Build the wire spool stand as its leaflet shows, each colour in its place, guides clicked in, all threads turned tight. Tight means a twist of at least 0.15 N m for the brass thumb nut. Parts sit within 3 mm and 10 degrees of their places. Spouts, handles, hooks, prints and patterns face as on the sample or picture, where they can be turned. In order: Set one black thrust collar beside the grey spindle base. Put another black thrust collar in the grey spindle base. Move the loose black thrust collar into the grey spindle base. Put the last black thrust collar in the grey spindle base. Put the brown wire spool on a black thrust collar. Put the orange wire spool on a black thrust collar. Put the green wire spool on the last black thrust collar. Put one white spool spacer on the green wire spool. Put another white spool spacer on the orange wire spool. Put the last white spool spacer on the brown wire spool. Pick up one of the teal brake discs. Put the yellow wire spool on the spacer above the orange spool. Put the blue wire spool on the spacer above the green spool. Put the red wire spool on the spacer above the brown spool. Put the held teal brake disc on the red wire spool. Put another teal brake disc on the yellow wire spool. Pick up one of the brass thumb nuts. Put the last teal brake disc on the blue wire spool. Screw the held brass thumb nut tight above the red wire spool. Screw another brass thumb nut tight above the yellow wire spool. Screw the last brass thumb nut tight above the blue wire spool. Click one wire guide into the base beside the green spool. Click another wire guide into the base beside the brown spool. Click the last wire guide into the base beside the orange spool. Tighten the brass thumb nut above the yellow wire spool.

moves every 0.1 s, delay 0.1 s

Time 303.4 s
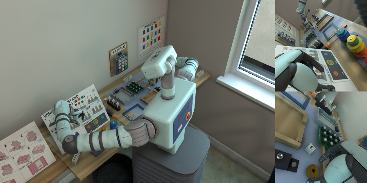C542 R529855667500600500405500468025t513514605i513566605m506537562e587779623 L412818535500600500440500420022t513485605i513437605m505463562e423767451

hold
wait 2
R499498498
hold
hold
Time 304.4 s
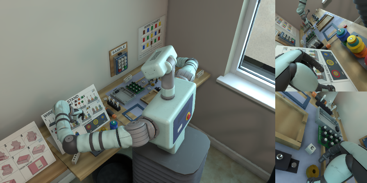C542 R528856666500600500405500468021t513516605i513563605m506537562e586780623 L412818535500600499440499420022t513485605i513437605m505463562e423767451

R500506499t500502500i500499500m500500501
R500503498t500504500i500497500
R500501498i500496500
Rt500505500i500496500
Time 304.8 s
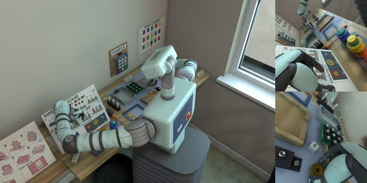C542 R528859666500600500405500468016t513520604i513560605m506537563e585782623 L412818535500600499440499420022t513485605i513437605m505463562e423767451

Rt500504500i500496500
Rt500499500i500501500
Rt500503499i500496499m500500499
Rt500508498i501492498m500500497
Rt500511497i501490498
R500497499m500500497
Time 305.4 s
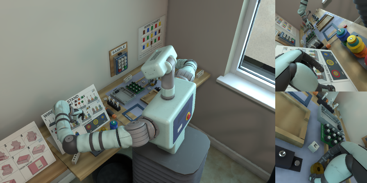C542 R528859666500600500405500468013t513522604i513558605m506537561e585782623 L412818535500600499440499420022t513485605i513437605m505463562e423767451

R500492499t501510498i501490498m500500497
R500485498
R497474493m500500497
R493466486
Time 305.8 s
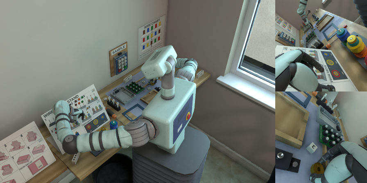C542 R528855666500600500405500468012t513523604i513558605m506537557e588778623 L412818535500600499440499420022t513485605i513437605m505463562e423767451

R487468474
R481475462m500500498
R477482456e506476502
R475488454
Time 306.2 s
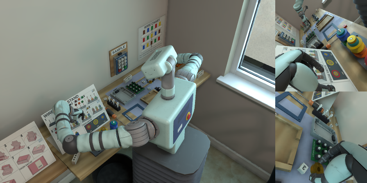C542 R521843653500600501405501468012t513523604i513558605m506537555e594766624 L412818534500600499440500420022t513485605i513437605m505463562e423767451

R474490453m500501498
R474490453
R475490453
R475490452
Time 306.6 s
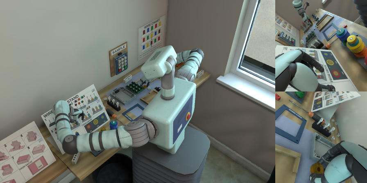C542 R509839633500600500405501468013t513523604i513558605m506538553e592761625 L412818535500600499440499420022t513485605i513437605m505463562e423767451

R474489452
R474490453
R474490454
R475490454
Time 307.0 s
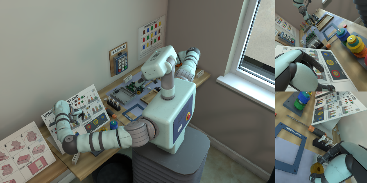C542 R498835613500600500405500468013t513523604i513558605m506538553e585764628 L412818534500600499440499420022t513485605i513437605m505463562e423767451

R475490454
R475490453
R475490453
R475490454
